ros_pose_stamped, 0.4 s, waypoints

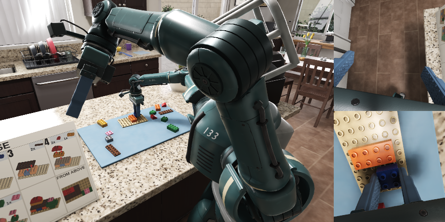R 319 -648 48, 0 0 -100, 38 -93 0, 30. L 433 96 451, 39 49 -78, 28 -87 -41, 110. Base. Camera 300 500 646, -13 -88 -46, -99 14 1
right_pose: {position: {x: 0.3188, y: -0.6480, z: 0.0481}, orientation: {x: 0.981, y: 0.193, z: 0.002, w: 0.000}}
right_gripper: {position: 0.0303}
left_pose: {position: {x: 0.4327, y: 0.0963, z: 0.4509}, orientation: {x: -0.938, y: -0.092, z: -0.230, w: 0.241}}
left_gripper: {position: 0.1100}
base: {forward: 0.0000, left: 0.0000, turn_left: 0.000}

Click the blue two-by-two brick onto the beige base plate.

right_pose: {position: {x: 0.3228, y: -0.6455, z: 0.0416}, orientation: {x: 0.981, y: 0.193, z: 0.004, w: -0.004}}
right_gripper: {position: 0.0000}
left_pose: {position: {x: 0.4327, y: 0.0964, z: 0.4508}, orientation: {x: -0.938, y: -0.092, z: -0.229, w: 0.241}}
